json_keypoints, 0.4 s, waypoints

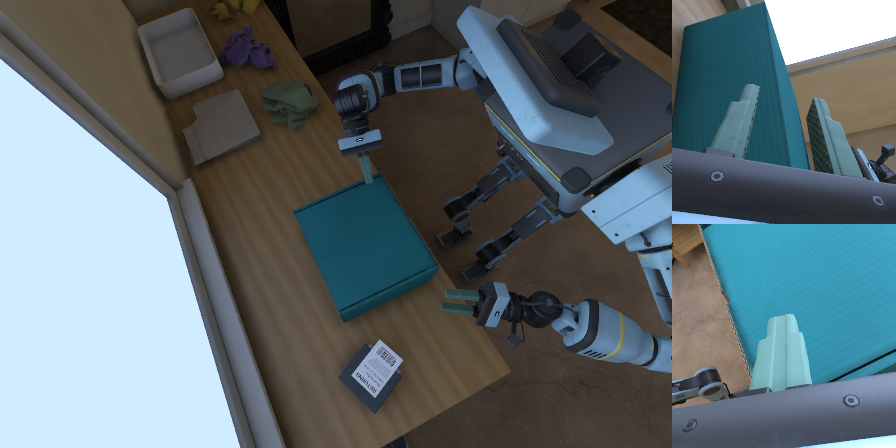R 533 -142 996, 17 79 -60, 95 -30 -12, 0. L 518 227 944, 84 -55 1, -27 -39 88, 39. Base. Camera 761 272 1755, -11 -40 -91, -89 44 -9
{"right": {"points": [513.1, -236.0, 1067.8, 524.0, -138.8, 997.5, 543.0, -144.8, 995.1]}, "left": {"points": [417.7, 292.9, 942.2, 510.0, 215.5, 970.0, 525.9, 238.4, 917.8]}, "base": [0.0, 0.0, 0.000]}

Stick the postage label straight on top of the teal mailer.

{"right": {"points": [548.7, -226.7, 1085.7, 569.0, -138.0, 1006.9, 587.4, -145.6, 1005.7]}, "left": {"points": [445.6, 269.0, 941.7, 565.8, 243.1, 951.1, 559.6, 255.6, 896.7]}, "base": [0.2, -0.1, 0.000]}
